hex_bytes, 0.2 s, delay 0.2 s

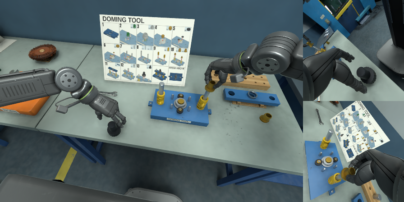R 213 367 352, 0 100 0, -48 0 88, 16, tips 13 23 104, 20 52 105, 5 51 105, -8 35 47, -18 35 43. L -150 470 257, 0 100 0, -96 0 29, 78, tips 12 6 105, 20 -84 106, 6 -84 106, -8 -34 55, -18 -33 50. Base. Head 9 53. Camera 549, 0 80 60, 100 0 0

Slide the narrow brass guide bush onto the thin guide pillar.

7FD7FA847800800800FC1800800800800800800800800800800800800800800800800800800800800800078800800800800800800800800800800800800800800800800800800800800
